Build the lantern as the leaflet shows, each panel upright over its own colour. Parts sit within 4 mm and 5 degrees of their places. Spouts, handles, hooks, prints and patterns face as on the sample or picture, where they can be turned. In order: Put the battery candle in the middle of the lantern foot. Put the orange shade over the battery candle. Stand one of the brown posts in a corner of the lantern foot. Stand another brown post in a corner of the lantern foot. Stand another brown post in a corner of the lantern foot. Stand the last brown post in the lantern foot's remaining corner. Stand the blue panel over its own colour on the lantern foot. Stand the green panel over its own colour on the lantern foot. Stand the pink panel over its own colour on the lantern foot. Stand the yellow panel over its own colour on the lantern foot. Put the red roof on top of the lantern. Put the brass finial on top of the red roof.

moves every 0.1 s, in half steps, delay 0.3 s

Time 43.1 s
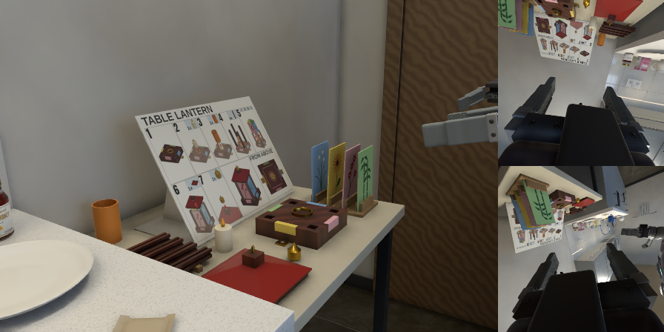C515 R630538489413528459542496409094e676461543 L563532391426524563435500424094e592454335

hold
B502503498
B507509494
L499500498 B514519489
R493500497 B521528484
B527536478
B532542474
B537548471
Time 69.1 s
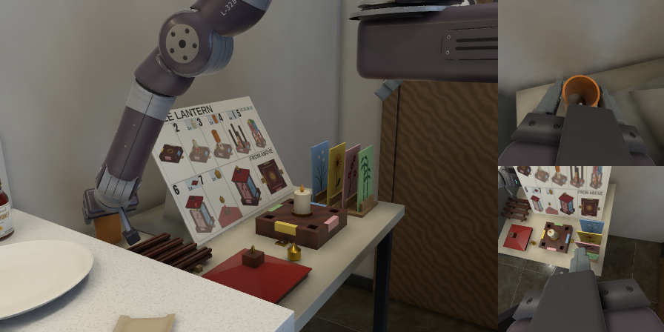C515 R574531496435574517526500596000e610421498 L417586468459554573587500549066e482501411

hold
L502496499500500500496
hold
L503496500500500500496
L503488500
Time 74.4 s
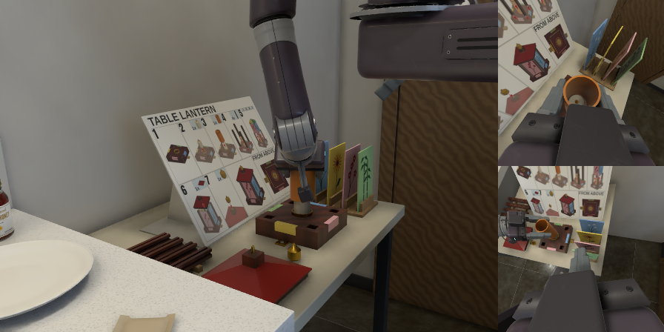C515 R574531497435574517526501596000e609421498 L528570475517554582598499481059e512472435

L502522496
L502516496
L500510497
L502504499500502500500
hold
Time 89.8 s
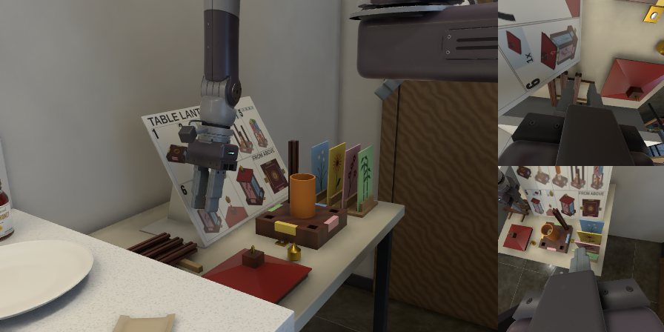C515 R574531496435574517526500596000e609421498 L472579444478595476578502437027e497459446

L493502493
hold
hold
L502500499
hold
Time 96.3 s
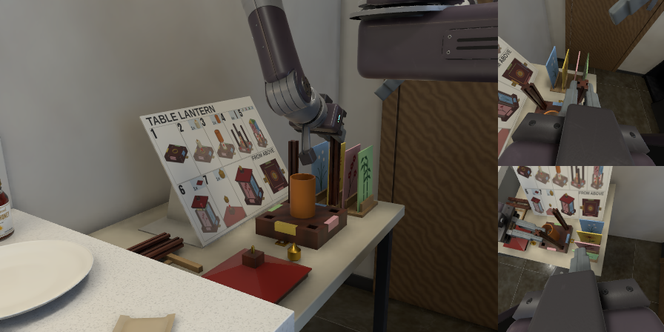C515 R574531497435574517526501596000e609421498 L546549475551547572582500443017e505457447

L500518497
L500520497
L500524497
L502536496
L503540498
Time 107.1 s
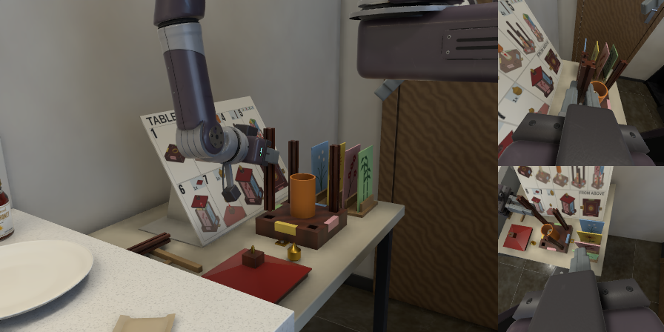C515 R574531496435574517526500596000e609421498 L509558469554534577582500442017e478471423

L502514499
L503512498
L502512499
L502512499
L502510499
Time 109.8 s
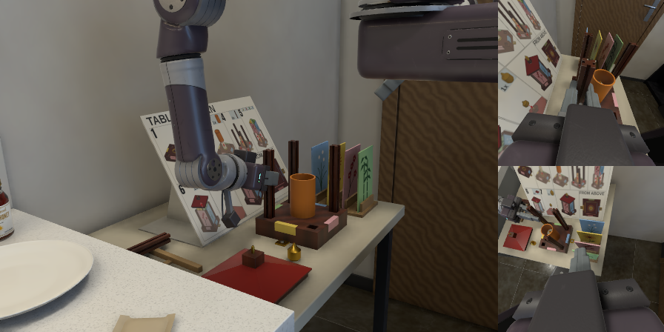C515 R574531496435574517526500596000e609421498 L509570468555532577581500442033e479484422

L498488494
L491474487
L485460479
L482454474500500503494
L477458475496500505500
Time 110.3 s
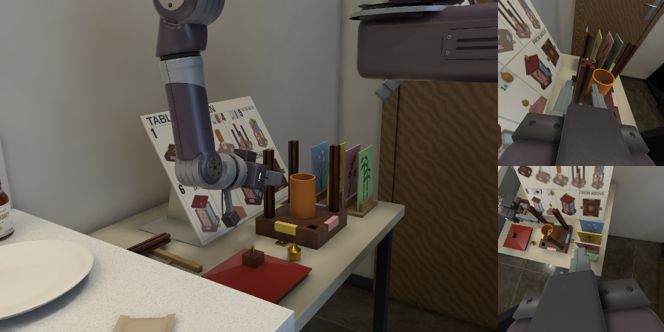C515 R574531496435574517526500596000e609421498 L509569468555533577581500442033e478481421

L469474477494500512500
L459498480488498521500
L454514483485496528500
L452522485482496530500
L451524483479496532500
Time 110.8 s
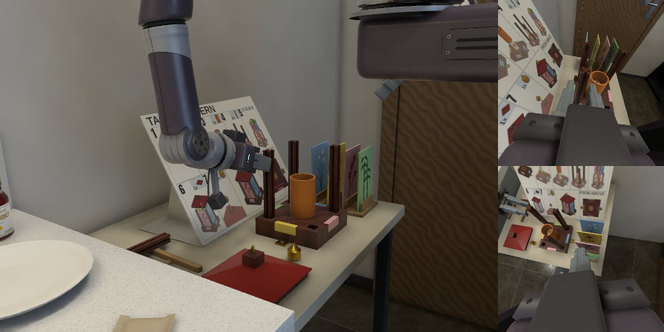C515 R574531496435574517526500596000e609421498 L501560461552540576582503442027e474468415

L450524484477496531500
L450524484477496531500
L450524484476496532500
L450522481475496530500
L449522480474496528500
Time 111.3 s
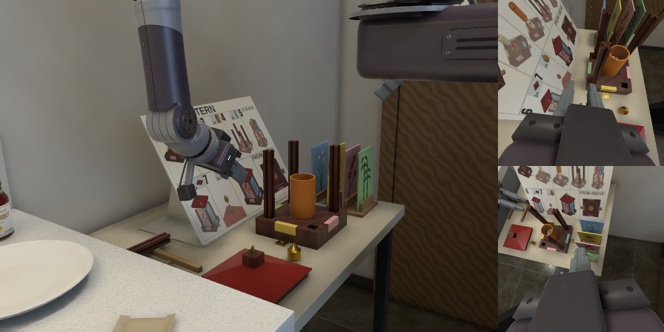C515 R574531496435574517526500596000e609421498 L488566457534565568581516444027e474460415

L450522481474496528500
L448522482472496527500
L449520480471494525500
L449520480470494526500
L446520479468494525500
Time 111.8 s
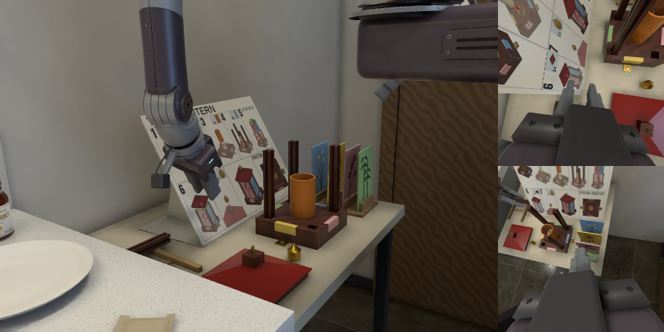C515 R574531496435574517526500596000e609421498 L474572452512585552578524443027e477455418

L449520480469494522500
Re502500499 L448518478468494520500e509510530
Re503500498 L448518478465492520500e514518527
Re496500508 L449518480465492517500e529532516
L455516481468492513500
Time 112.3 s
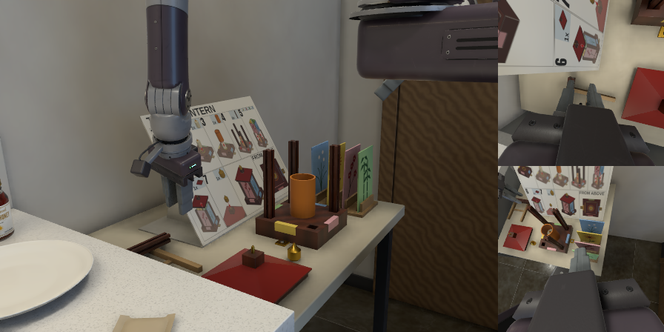C515 R574531496435574517526500596000e610421498 L459578447491596526577524440027e480456424

L464512484473492510500
L473504490480494509500
L483502493
L493500497495500503500
L499500498498500501500
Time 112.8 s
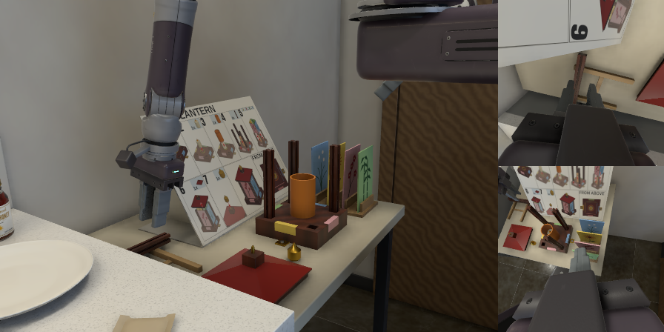C515 R574531496435574517526500596000e609421499 L448582442479598498579516440027e485464428

hold
hold
L498502501498500497500
L497510502495500493500
L496526501494502492500
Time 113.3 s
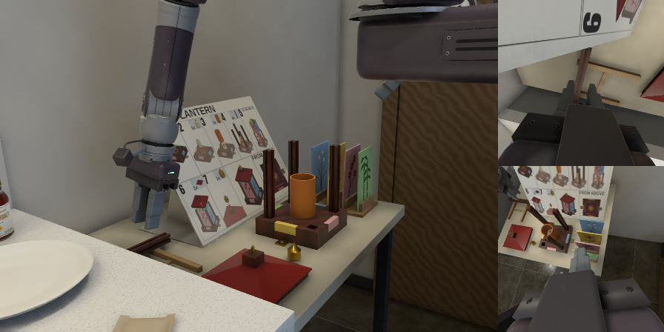C515 R574531496435574517526500596000e609421499 L446582441477597495579515440027e486465428

L493538500496502491500
L494542499497500492500
L496540498
L498534497
L499526498
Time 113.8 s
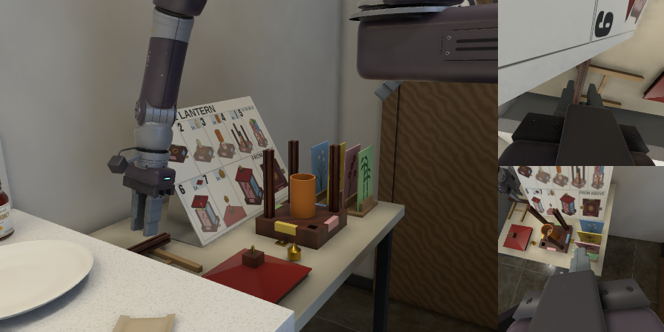C515 R574531496435574517526500596000e609421499 L444589442484598491579507439027e483474429

L500516500
L500510500
L500504500
hold
hold
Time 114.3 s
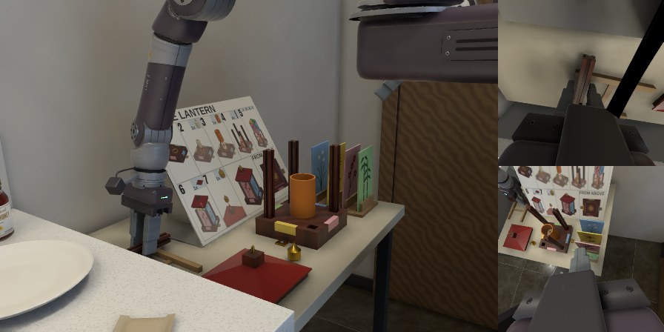C515 R574531496435574517526500596000e609421499 L443597442484598490579507439027e483481428

hold
L502498499500500500473
hold
hold
hold
hold
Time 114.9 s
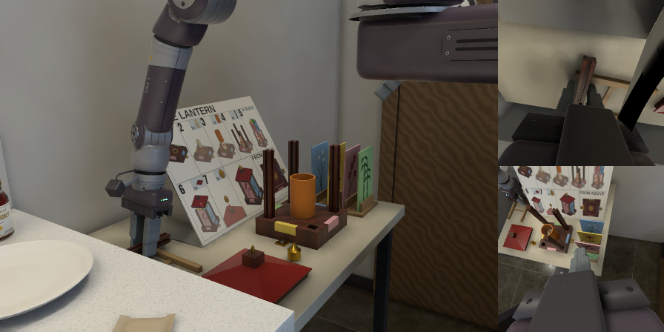C515 R574531496435574517526500596000e609421499 L443597442484598490579507439017e483482428

L502490499
L502478499
L504460499502502503500
L508444501506504505500
L520436503513508505500
L532434507522512507500
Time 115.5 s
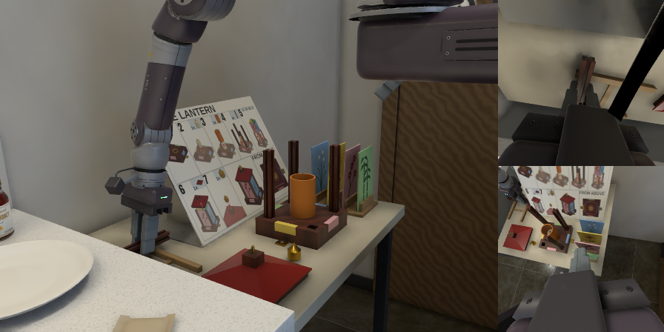C515 R574531496435574517526500596000e609421499 L443594442484598491579507439017e483477429

L543438509530514504500
L549440510533514499500
L550438509534514493500
L551438510535512487500
L557438511536512482500
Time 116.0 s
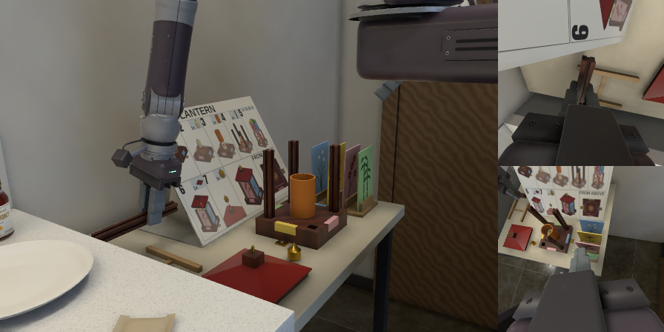C515 R574531496435574517526501596000e609421499 L450578444479597511572523435017e485457424

L557438511534510479500
L560442509533510477500
L565448508532508475500
L570462509530506474500
L576476510529506472500
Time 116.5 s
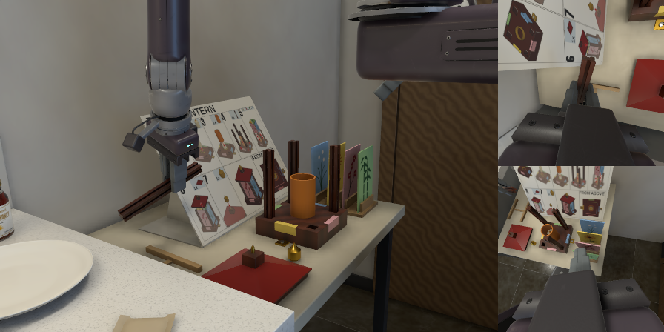C515 R574531496435574517526500596000e609421499 L464562447493591541569534436017e481441416

L580488510528506470500
L580492510525506470500
L581494507524506468500
L582492506524504468500
L582494506524504468500
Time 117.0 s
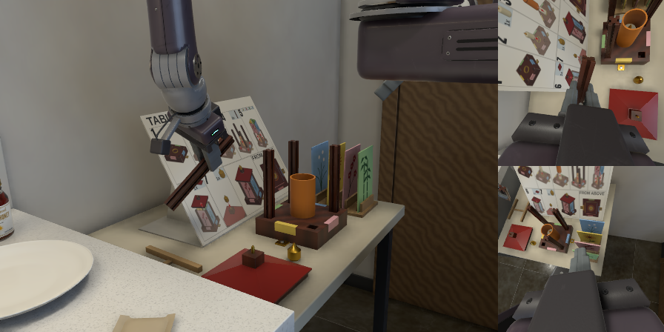C515 R574531496435574517526500596000e609421499 L483555450517576563574532441017e478444411

L581496507521504468500
L581500507520502466500
L579506505519502467500
L577510505519502467500
L576512503517502466500
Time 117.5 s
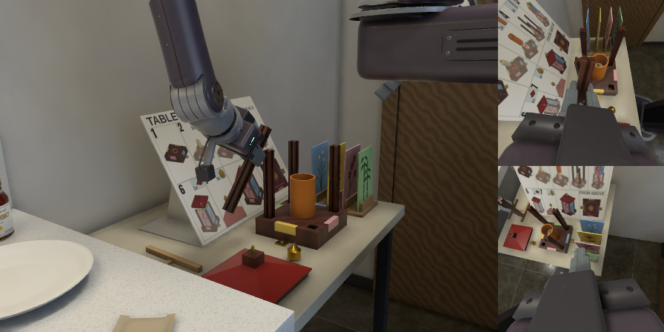C515 R574531496435574517526500596000e609421499 L505554452539554575579521443017e475457410

L574512501516502467500
L567510502515502470500
L550506501511502478500
L532504500507502485500
L516502498
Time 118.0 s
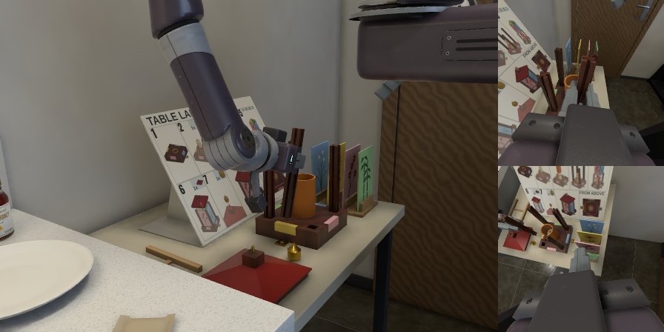C515 R574531496435574517526500596000e609421499 L525557453554526580582505443017e476479413

L506500498
hold
hold
L502504499
L501512502500502500500
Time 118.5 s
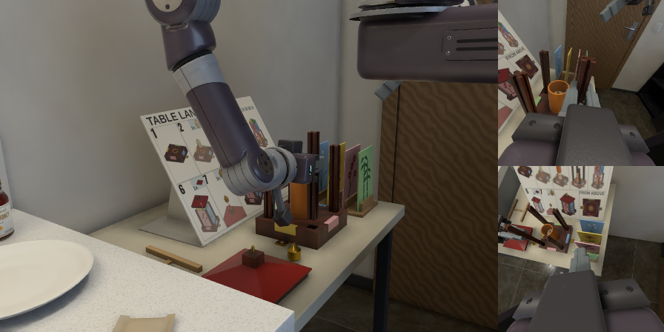C515 R574531496435574517526500596000e609421499 L531558454557518580582500442017e477484414

L501516502
L502518499
L500518497500500500500
L500520497
L502524499
L502530499
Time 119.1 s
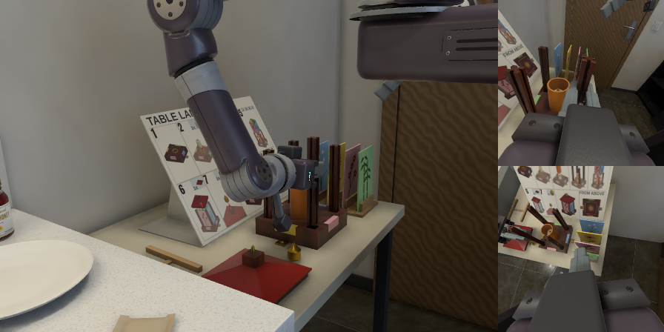C515 R574531496435574517526500596000e609421499 L531562454558517580581500442017e478488414

L502532499
L503530500
L503524500
L503518500
hold
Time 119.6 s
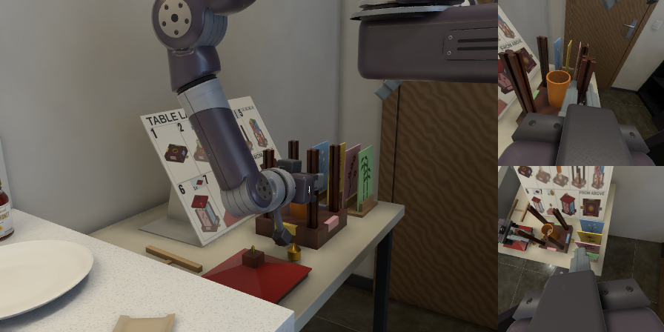C515 R574531496435574517526500596000e609421499 L530568454558516580581500441017e480494413

hold
L502506499
L502504499
hold
hold
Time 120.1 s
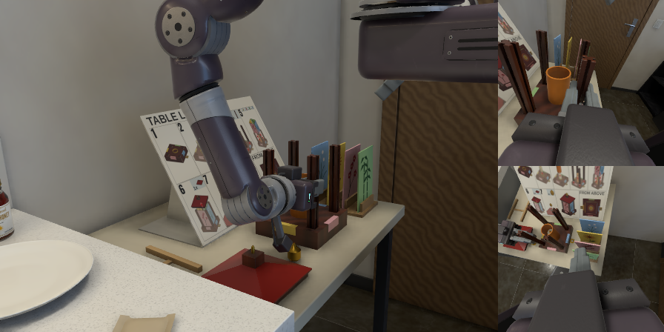C515 R574531496435574517526500596000e609421499 L530570454558516580581500442017e480496413

hold
R497502502502494499519 L502504499498500501516
R490506507500488497500 L502502499
R482514513499478498500 L499494496
R475518520500470500500 L495482489
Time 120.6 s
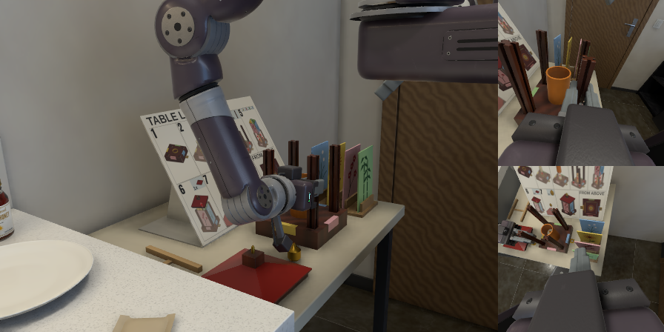C515 R574532497435574517525500597015e609421499 L530570454558516580581500442022e480495413

R473522524500464500500 L490466483
R473522524499462498500 L482452478500500500467
R473522524500462497500 L472446478497500502500
R473522524502464499500 L460448484492498506500
R471522525502462499500 L439446497485492510500
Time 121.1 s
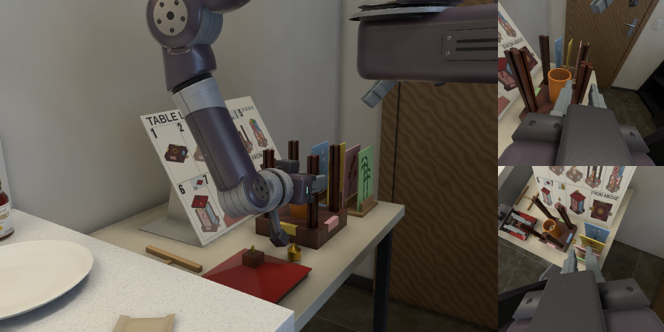C515 R567537502434575498497500600019e605425504 L528564450557518580581500442022e477489409

R470524524500462497500 L424452507476488515500
R471524525500462497500 L417456514472488515500
R474524526502462499500 L416458516470488516500
R477522526502462499500 L414458517468488517500
R476522525500462500500 L416458516468488517500
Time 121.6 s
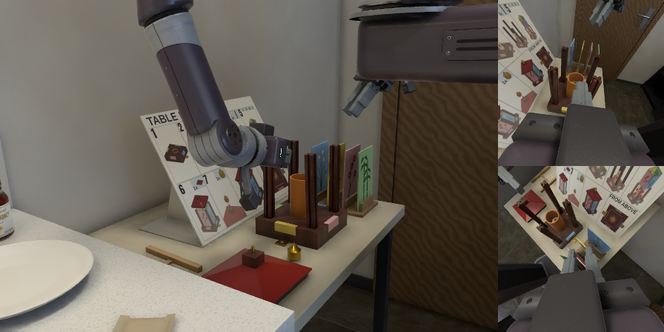C515 R559544509441577476463500593019e598432510 L511552450549537579586498448000e473463406

R477522526502462499500 L419460513470488516500
R476524525503462500500 L423462513473488517500
R477522526503462500500 L443470509479490512500
R477520523502466499500 L463480507487494509500
R485516518502476499500 L482490503
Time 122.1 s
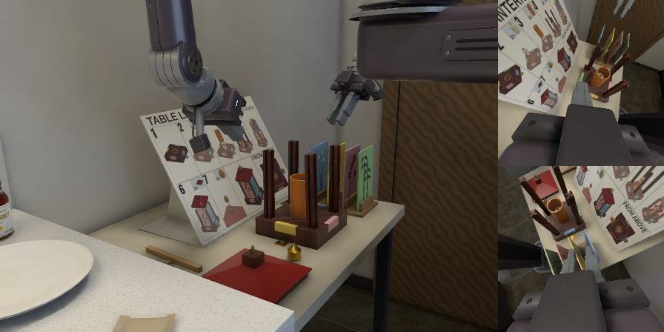C515 R552550517454578458433500574019e591443515 L489541454532565569591499459000e480436410

R490510510503484500500 L496496498498500501500
hold
R502500499
R504500499500500500500
hold
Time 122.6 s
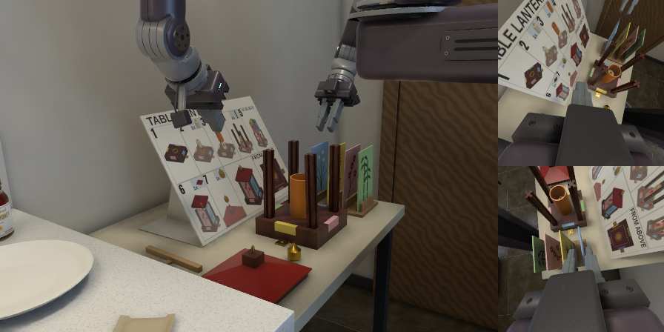C515 R548554522464579451419500558019e586451516 L484538455527570566593500462000e483431411

R502498499
hold
L502498499
R502498499
L504498499
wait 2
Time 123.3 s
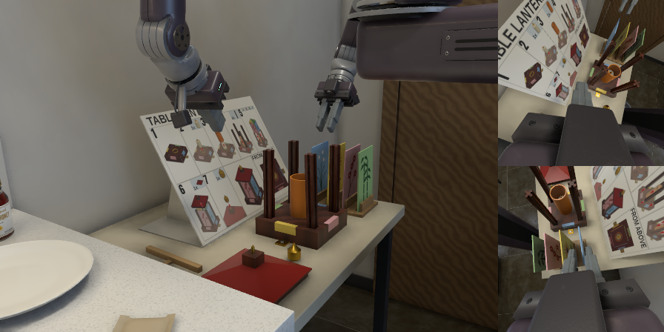C515 R548554522464579451419500558019e586451516 L484538455527570566593500462000e483431411

hold
R499506496
R496518491
R491534484497500500500
R488544479497502500500
R488544479499502498500 L502498499
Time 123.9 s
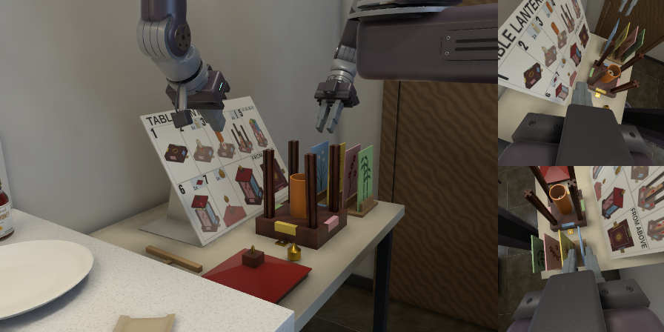C515 R547556521464579450419500558019e586453516 L484538455527570566593500462000e483431411

R492538481
R493528483
R494522487500500500500
R496516491
R498508494
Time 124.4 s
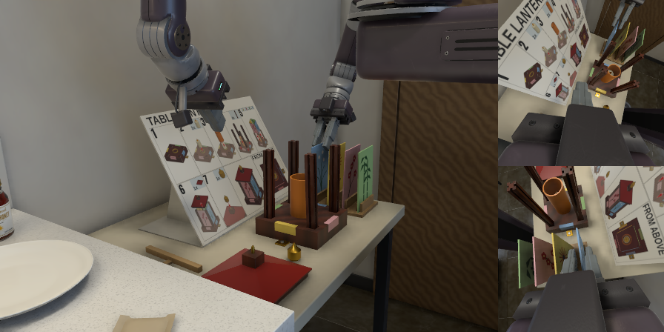C515 R544567516465579449419502559019e582462515 L484538455527570566593500462000e483431411

R500502497
hold
R502498499500500500481
hold
hold
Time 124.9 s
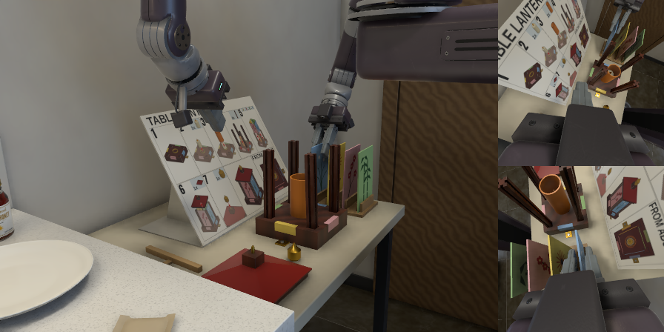C515 R543569515465579449419502559019e581464515 L484538455527570566593500462000e483431411

hold
hold
R502490499
R502478499
R502458499
R502442499500504500500
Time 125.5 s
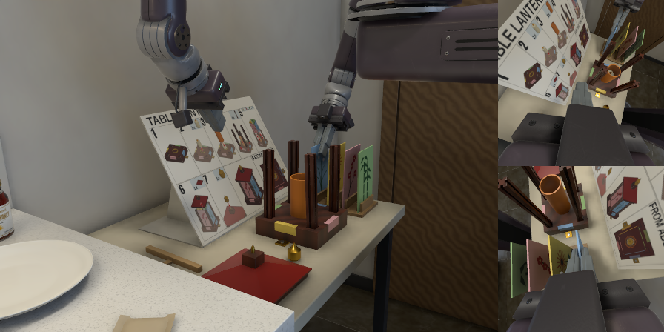C515 R543569515465579449419502559006e581464515 L484538455527570566593500462000e483431411

R497436495500510500500
R491436491500518500500
R486438488500526500500
R482442485500534500500
R480442485502538499500
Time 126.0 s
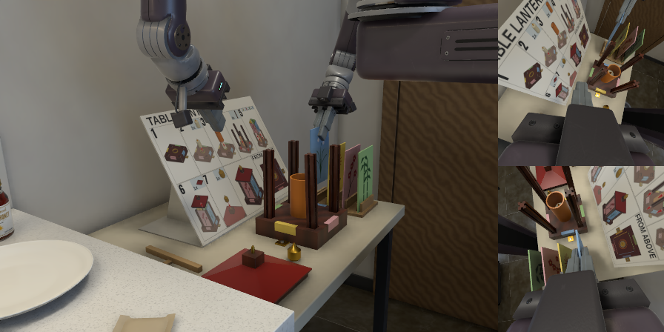C515 R542555514461579453424502565006e582449512 L484538455527570566593500462000e483431411

R480442485502538499500
R481442484500538497500
R482442485500538497500
R482442485500538500500
R482444485500538500500
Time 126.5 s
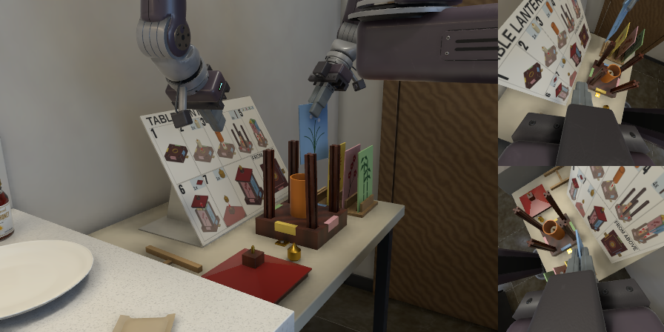C515 R536539510448580469450501587006e583431504 L484538455527570566592500462000e483431411

R483446483502538499500
R481446479500538497500
R481448477500538497500
R483450475502536499500
R485454472502538499500
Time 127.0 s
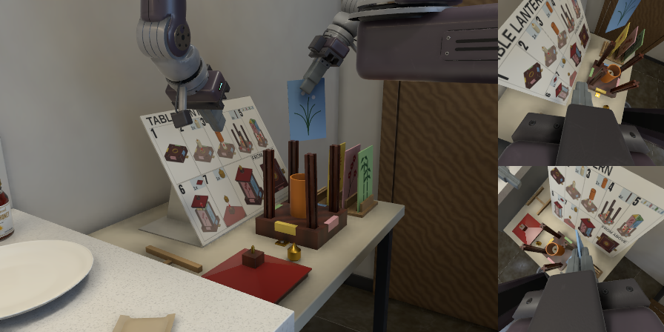C515 R531524506442581490485501599006e584415489 L484538455527570566592500462000e483431411

R489458466500538497500
R494468460499538498500
R499480457500538500500
R507500458502538499500e506500442 Le498500501
R514518458500538497500
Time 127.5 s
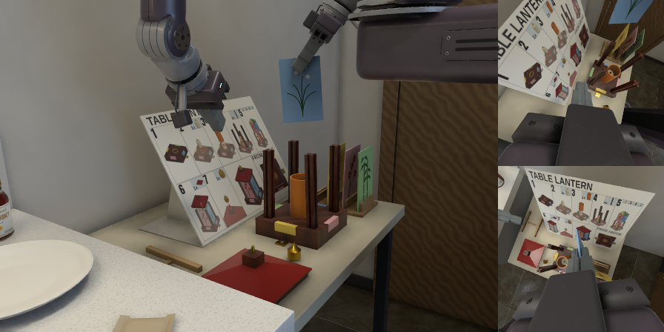C515 R526513498443582511520500598006e586405472 L484538455527570566592500462000e483431411

R520530462499538498500
R521532468499536498500
R521528478500528497500
R515518487500518497500
R510508493
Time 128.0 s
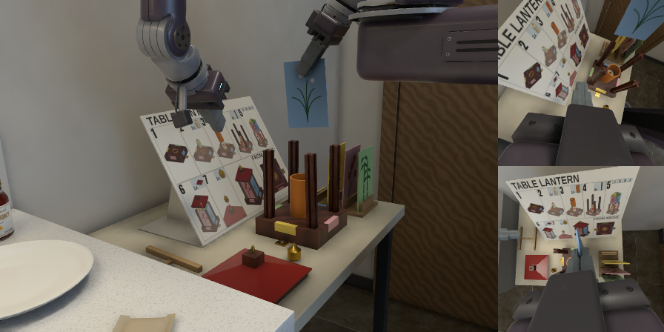C515 R529518486451582529551500586006e584407460 L484538455527570566593500462000e482431411

R506500498500504500500
hold
hold
hold
hold
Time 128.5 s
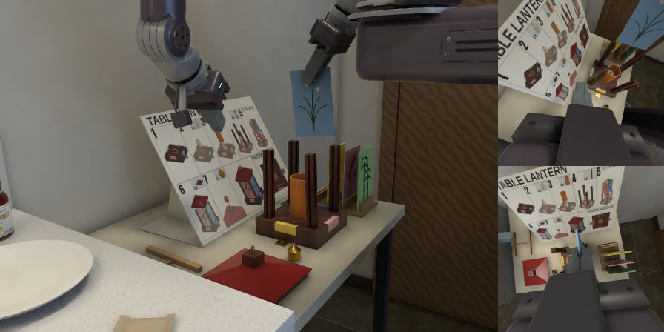C515 R530520484455583533559500581006e581408458 L484538455527570566593500462000e482431411

hold
R504498502
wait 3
R503504493500502503500
R505510489499502506500
R504508492501500504500
